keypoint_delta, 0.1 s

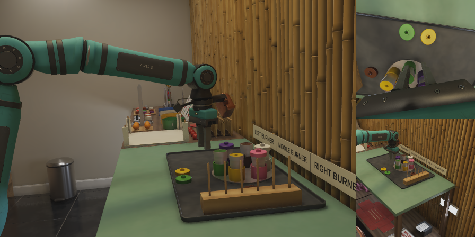R 71 257 1046, 0 100 0, -44 0 90, 31. Base. Camera 1168, -1 15 99, 100 6 0

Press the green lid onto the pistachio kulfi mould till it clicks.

R446528466499501500499501500 B500500500
